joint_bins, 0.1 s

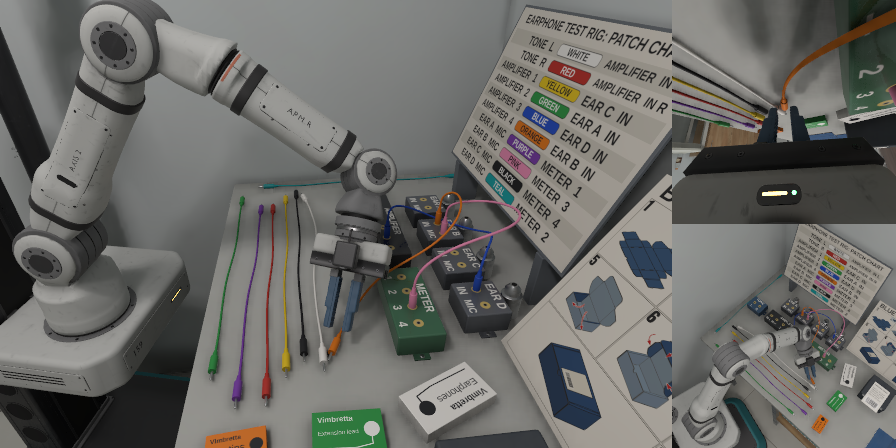R joints -5 28 99 -41 71 -55, 571 -92 835, -12 -64 -76, 98 -18 -1, 17. Torso joints 293. Camera 640 -533 1281, -14 84 -53, 99 15 -1

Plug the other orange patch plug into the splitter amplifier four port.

129 129 130 127 125 129 40 128
